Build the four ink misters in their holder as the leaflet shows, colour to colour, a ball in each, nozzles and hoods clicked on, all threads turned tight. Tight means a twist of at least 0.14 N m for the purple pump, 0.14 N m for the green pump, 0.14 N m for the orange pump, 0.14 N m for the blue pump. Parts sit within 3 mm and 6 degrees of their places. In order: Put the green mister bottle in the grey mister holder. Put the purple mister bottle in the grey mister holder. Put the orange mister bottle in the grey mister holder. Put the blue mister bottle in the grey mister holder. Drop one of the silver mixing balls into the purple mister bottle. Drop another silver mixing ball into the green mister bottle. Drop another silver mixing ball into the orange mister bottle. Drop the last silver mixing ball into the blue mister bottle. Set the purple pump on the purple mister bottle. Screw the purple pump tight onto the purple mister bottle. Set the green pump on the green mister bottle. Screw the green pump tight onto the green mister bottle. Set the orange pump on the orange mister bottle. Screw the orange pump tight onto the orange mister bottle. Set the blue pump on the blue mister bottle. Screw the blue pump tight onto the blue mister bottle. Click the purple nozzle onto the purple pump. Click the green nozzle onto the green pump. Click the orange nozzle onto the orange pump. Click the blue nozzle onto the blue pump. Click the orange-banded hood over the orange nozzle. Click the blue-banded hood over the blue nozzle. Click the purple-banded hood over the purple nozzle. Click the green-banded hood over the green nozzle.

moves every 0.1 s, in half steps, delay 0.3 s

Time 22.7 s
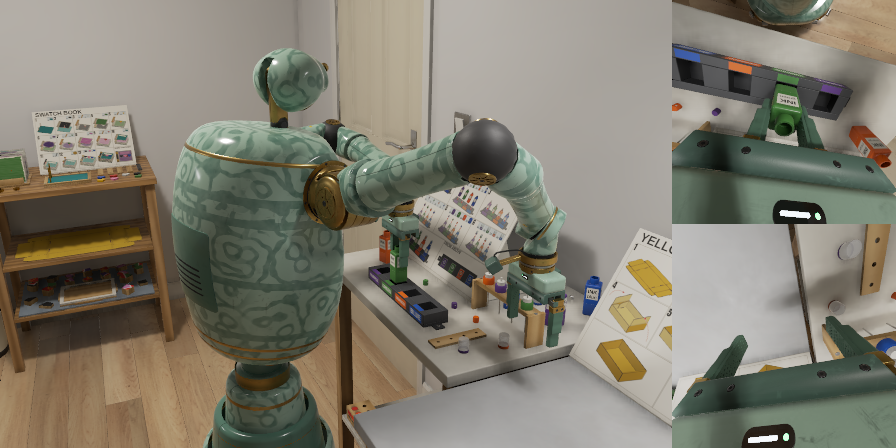C519 R587647512499600500466500594110e550548469 L534650608499600500465500594033e494581666

L500520500
L500514500
L500508500
hold
hold
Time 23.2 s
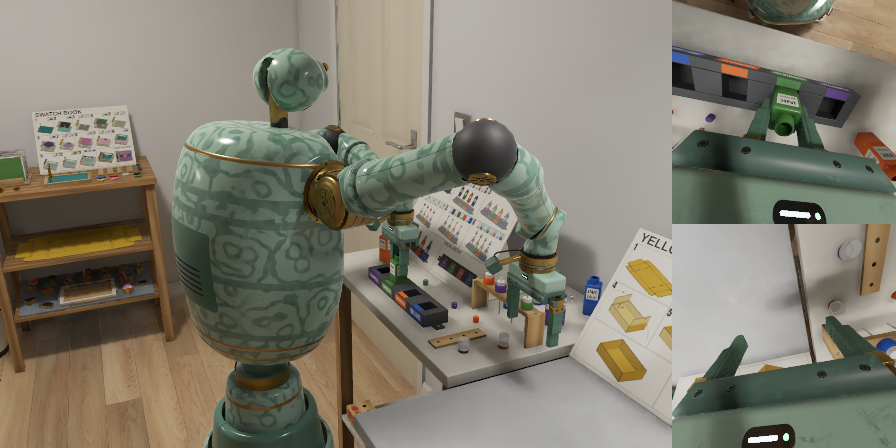C519 R587647512499600500466500594110e550548469 L534656607499600500465500594033e494585666

L500500500
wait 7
R499500502500500500460 L500500500500500500513
R499500502500500500460
R500498500500500500463
hold
hold
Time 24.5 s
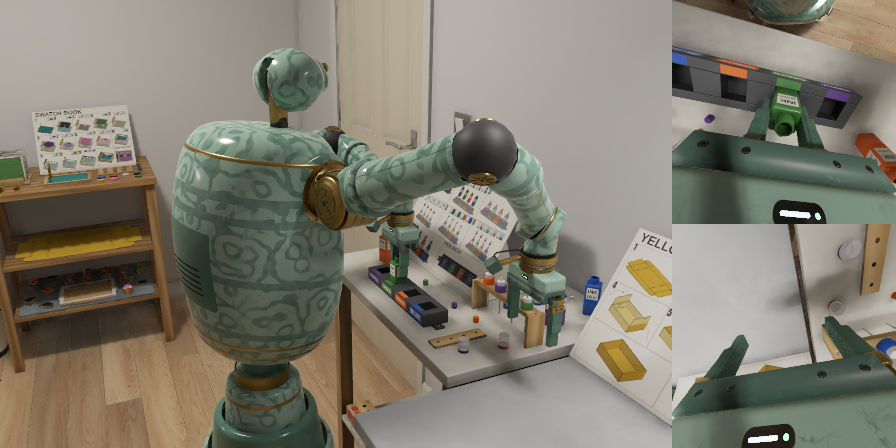C519 R587647512499600500466500594069e550548469 L534656607499600500465500594033e494585665

hold
R502500504 L498494499
R514496517501496498500 L498480499
R533492532501492498500 L497464500
R559488544500488500500 L499442502
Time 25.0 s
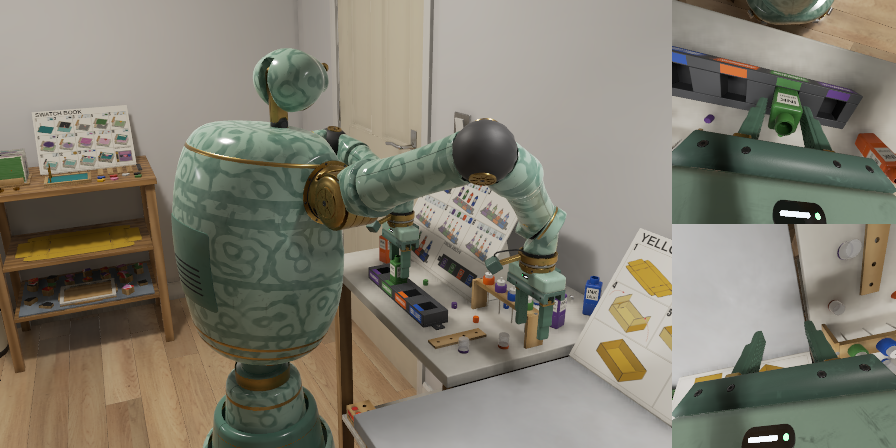C519 R587647513499600500466500594055e550548469 L534656607499600500465500594046e494585665

R583484548500486500500 L499428504
R593482548500484500500 L490428515500504500500
R593478554501482498500 L476440535500510500500
R586476566500482497500 L462460562500514500500
R574474580500482497500 L449476583500514500500
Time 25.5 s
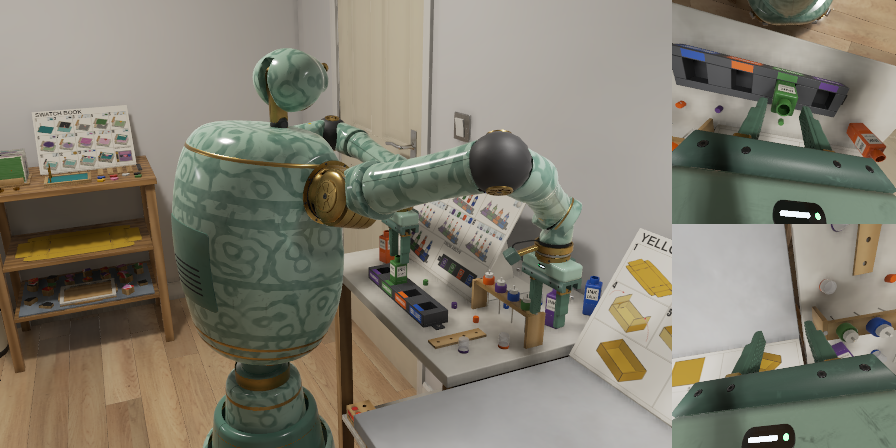C519 R602644522499600500457500590055e561554478 L534643608500600500465500594046e492574668

R547476594503482497500 L443492591499514502500e421512570
R519482602503482497500 L442502592499516502500
R494492599501484498500e518498567 L441510594502516501500
R478502589501486498500e513504550 L441514594502514501500
R477512559501490498500e510510529 L440516591502514501500
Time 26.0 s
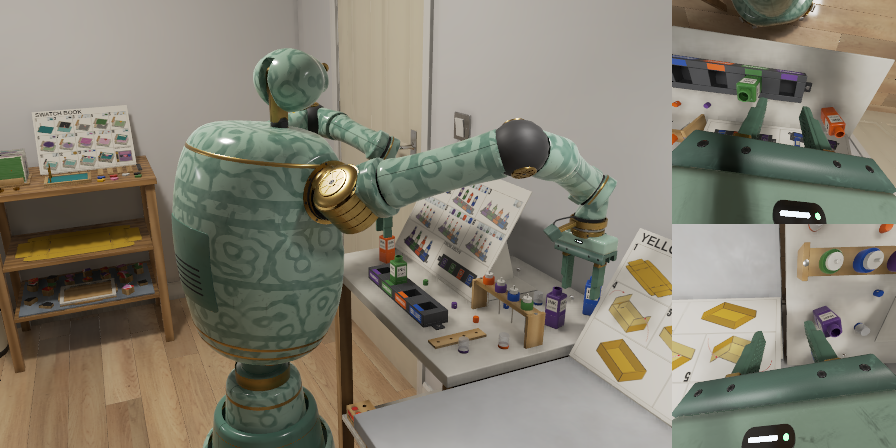C519 R620639543499600500443500582055e572552501 L522635627500600500477500597046e474573685

R483516533501494498500e506508518 L441518594502516501500
R493510512501496498500 L442520592502516501500
R497502503 L441520594502514501500
L441518594500514500500
L442520592500514500500
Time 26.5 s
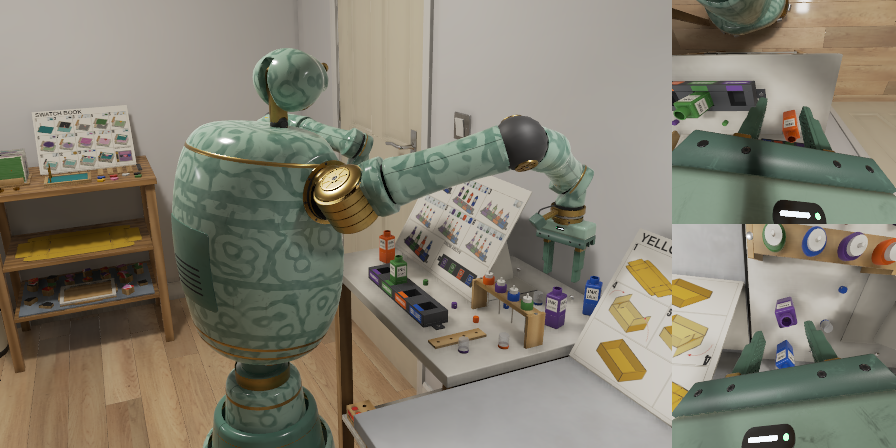C519 R616642560500600500435500576055e574554509 L506639654500600500493500600046e447579696

L443520591502514501500
R500500500 L443516591503516500500
L442514592503516500500
L444514589502514501500
L453510575502512501500
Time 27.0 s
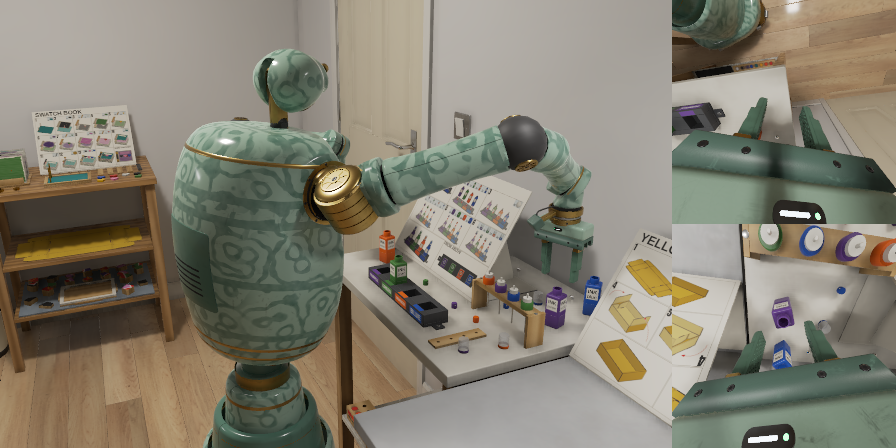C519 R616642560500600500434500575055e574554509 L491644679500600499507501600046e421583697

L461506559502510501500
L474502538
L486500520501502498500
L495500509
hold
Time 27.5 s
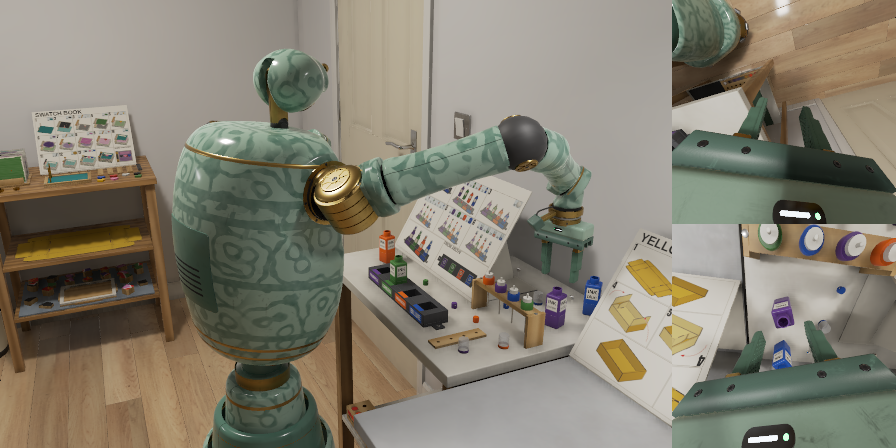C519 R616642560500600500434500575055e574554509 L480647697500600500517500599046e408584694

hold
R498500499
R498510499
R497520497
R497526497500498500500
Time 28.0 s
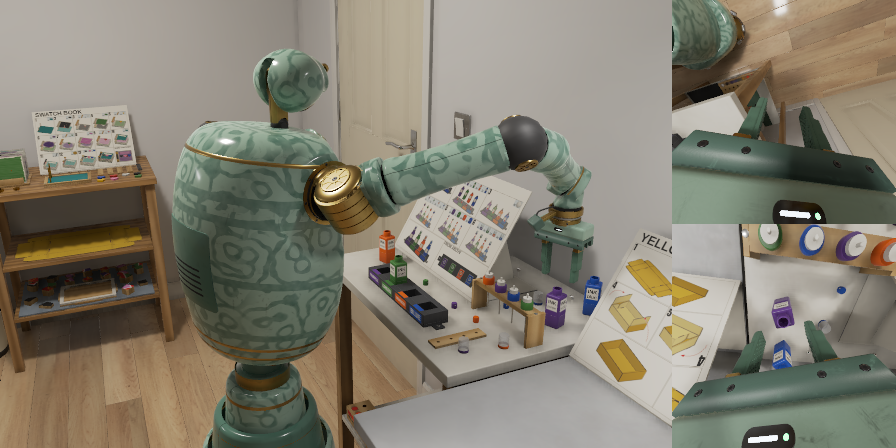C519 R616642560500600500434500575055e574554509 L479647698500600500517500599046e407584694

R498528496
R500528497
R498532499
R500532500
R500532500
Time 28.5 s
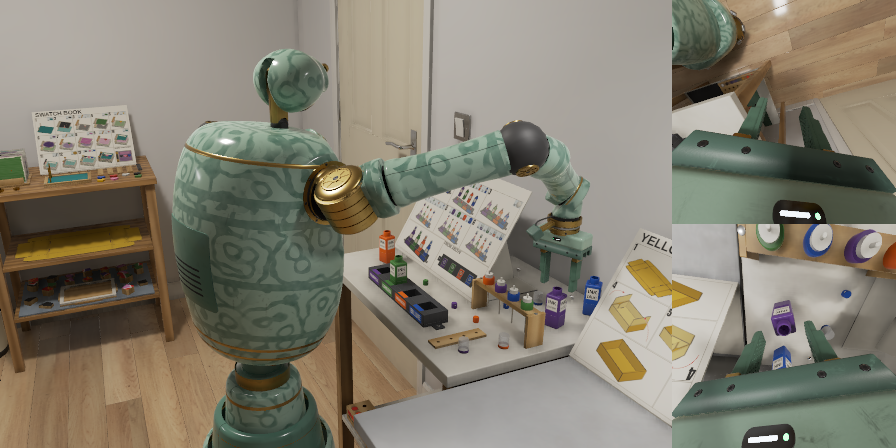C519 R616649559500600500434500575055e576557510 L479647698500600500517500599046e407584694

R500532500
R498532499
R500522500
R500512500
hold
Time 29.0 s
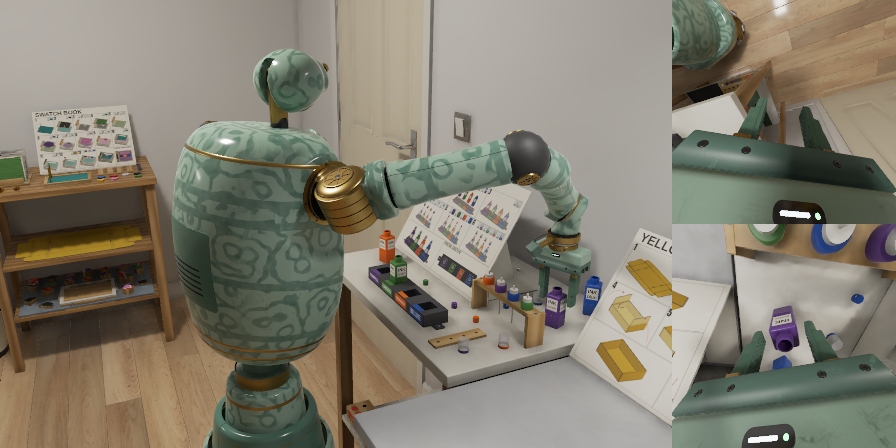C519 R616659559500600500434500575055e577562512 L479647698500600500517500599046e407584694

hold
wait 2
R498500499500500500460
R498500499500500500460
R500498500500500500460
R500498500500500500490
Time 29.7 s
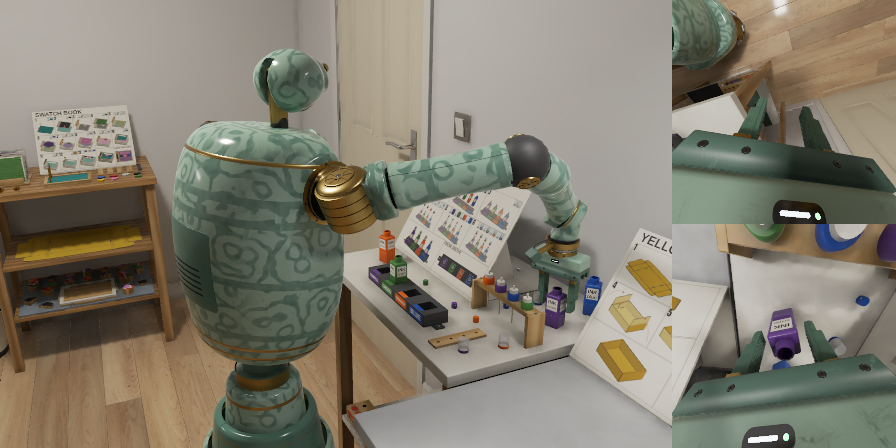C519 R616660559500600500434500575054e577563513 L479647698500600500517500599046e407584694

R500496500500500500490
R498484499500500500490
R498466499
R496440499500498500500
R493418499
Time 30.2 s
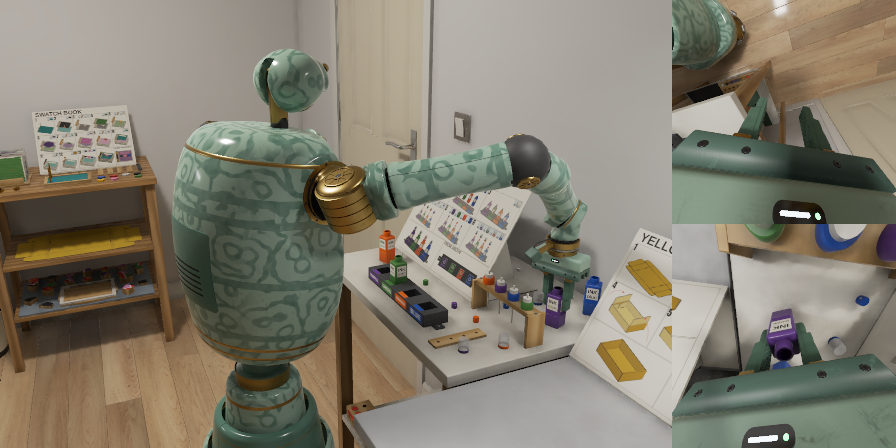C519 R616657559500600500434500575033e577562512 L480647698500600500517500599046e407584694

R487406500500496500500 L498498499
R477404499499494502500
R463408501
R446414502499496502500e477466462
R429430504500494500500e478474461
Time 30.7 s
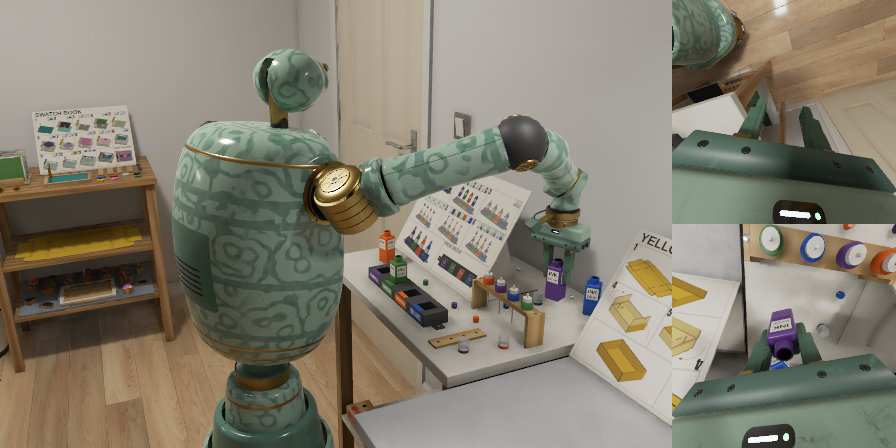C519 R613638559501600501432500573033e573551507 L479647698500600500517500599046e407584694

R417446503e474470465
R408460504499496502500e473468473
R404468506499494502500
R414468504
R431466502500496503500
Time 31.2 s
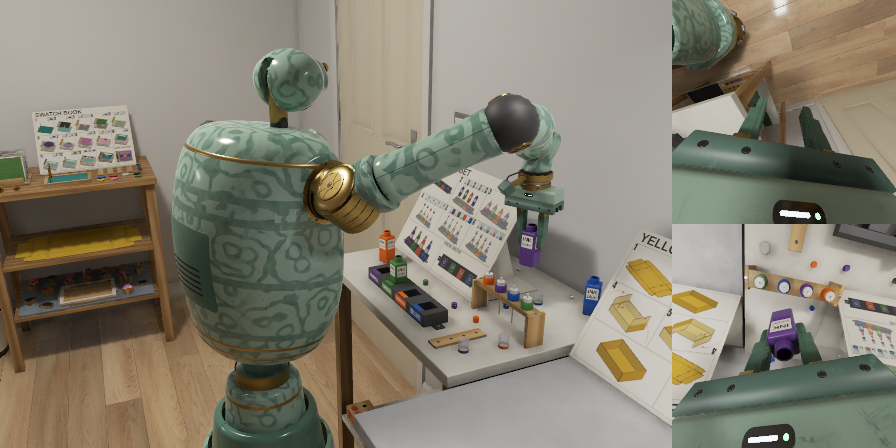C519 R592619561501600500428501570033e566542497 L479647698500600500517500599046e407583694

R452470502
R473480501
R486490501
hold
hold
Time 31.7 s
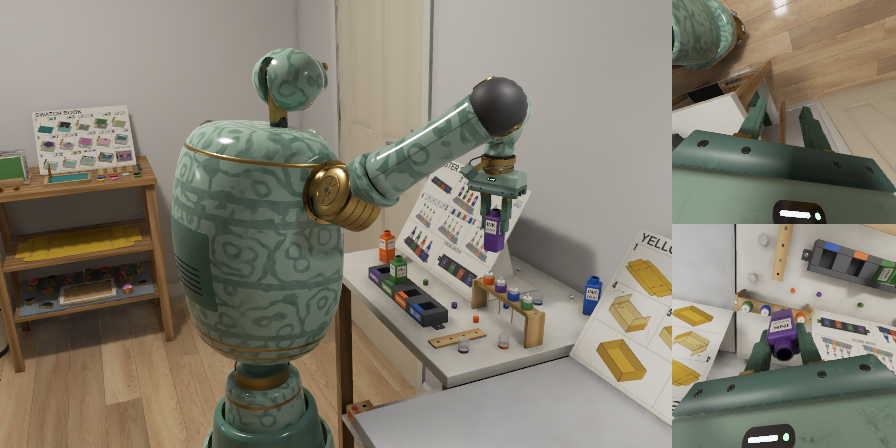C519 R579613562500600500427500568033e560535494 L479647698500600500517500599046e407583694

hold
R500494500e493486505 L500494500
R498480499e481458513 L498480499e500494497
R496462499e473434517 L498464499e498484496
R496448499e470426517 L497452497e498474493
R498446499e476432514 L498446499e499470494
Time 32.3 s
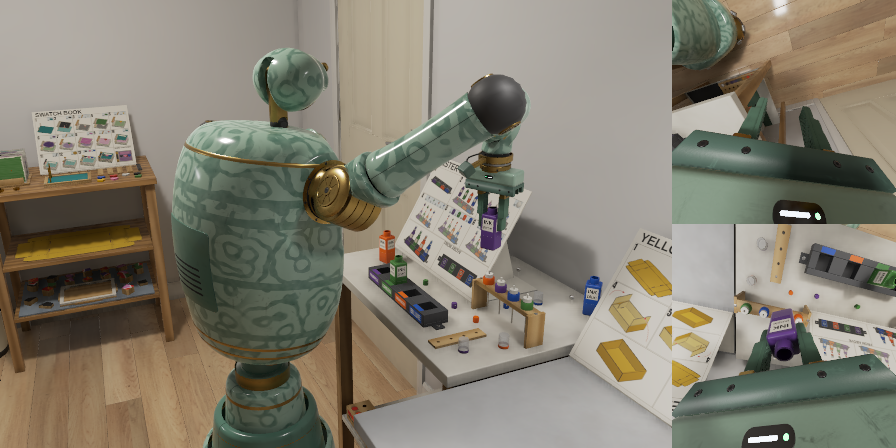C519 R579612562500600500427499568033e558531496 L480646698500600500517500599046e407583694

R501450498e481440510 L500450500e499468494
R500456500e487446510 L501456498e501468496
R500462500e490452509 L501462498e501470496
R502468501e495456509 L500470500e502474494
R502482501e500466510 L500484500e504482495
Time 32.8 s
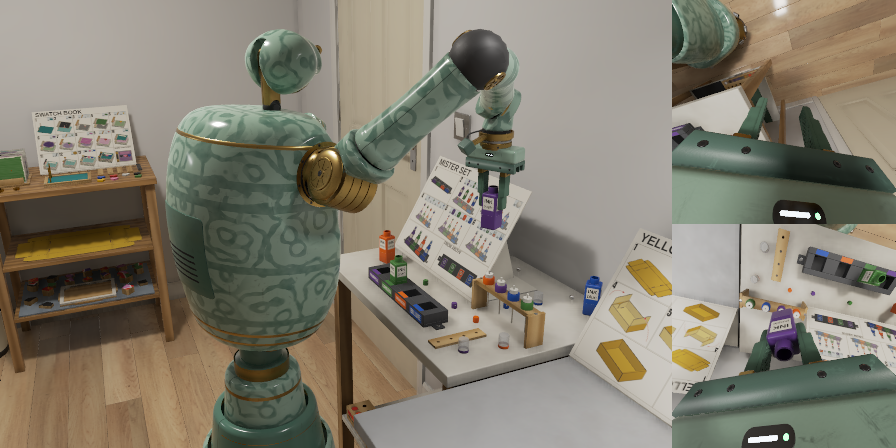C519 R578598562500600500427500568033e552514499 L479632698500600500517500599046e407575692

Le500494497
hold
hold
L500496500500500500500
hold
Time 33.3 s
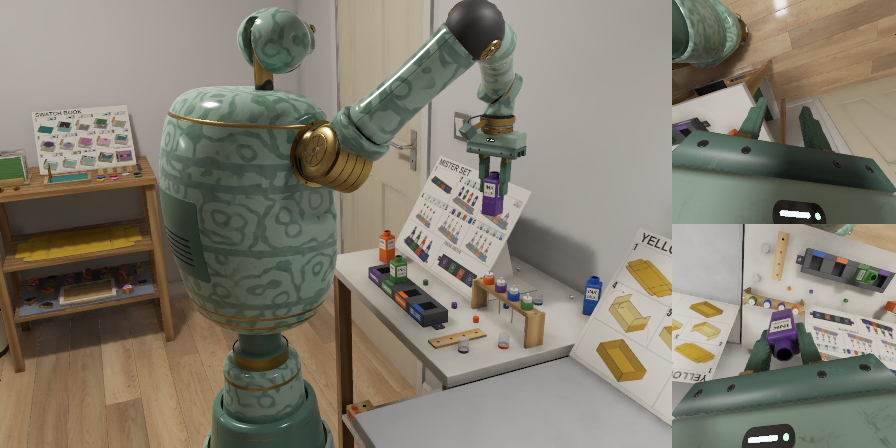C519 R579594562500600500427500568033e552507501 L479628698500600500517500599046e407571691

B499500504
B497499515
B495499529
B493498542
B491497553
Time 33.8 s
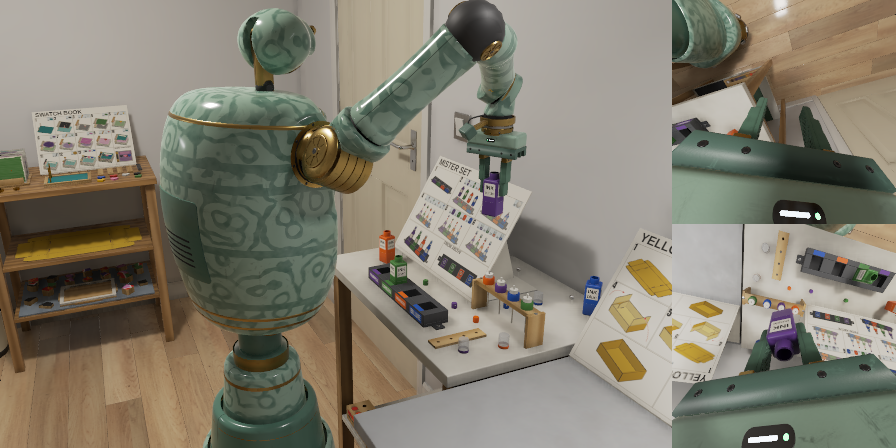C519 R579594563500600500426500568033e552507503 L478628698500600500516500599046e404571690

B489497563
L499498499 B487497571
B487496573
B487496574
B487497571
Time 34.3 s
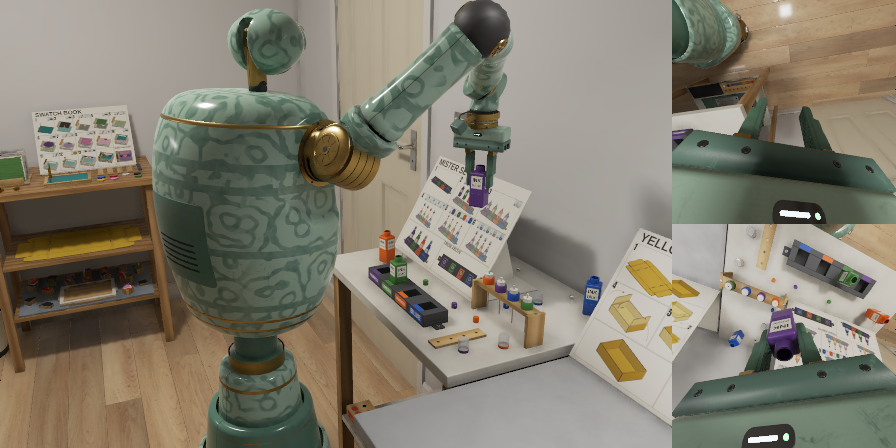C519 R573594583500600500415500553033e559507520 L449628697500600500498500600046e375571674

B488497565
B490497557
B493498543
B495499530
B497499516
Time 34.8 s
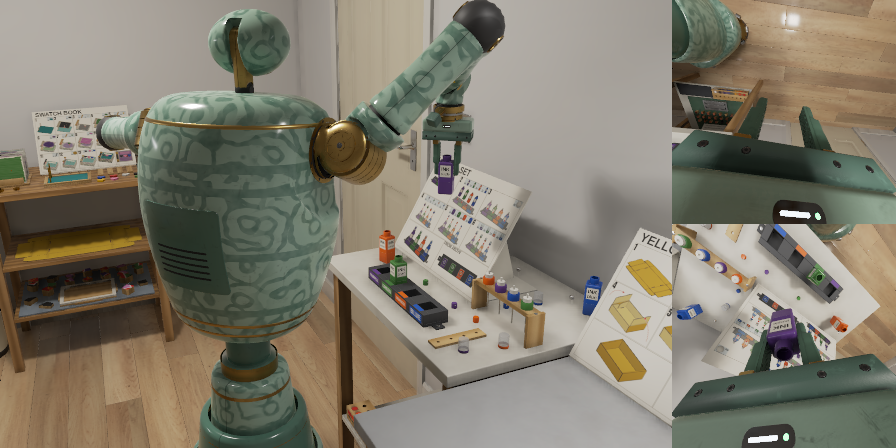C519 R558593608500600500404500529033e561507543 L409628686500600500472500596046e346571646

hold
hold
hold
hold
hold
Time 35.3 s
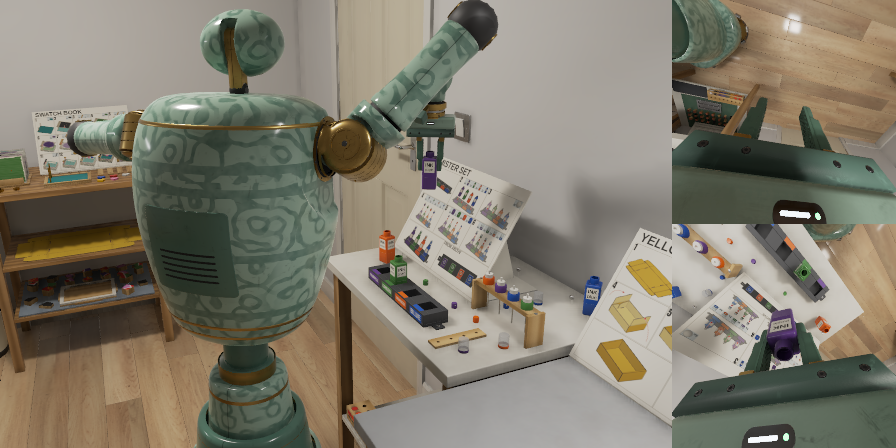C519 R553593614500600500402500522033e561507548 L399628681500600500465500594046e340571638

hold
hold
R503498497
R511496490500502500500
R526490478500504500500
R541486462500508500500
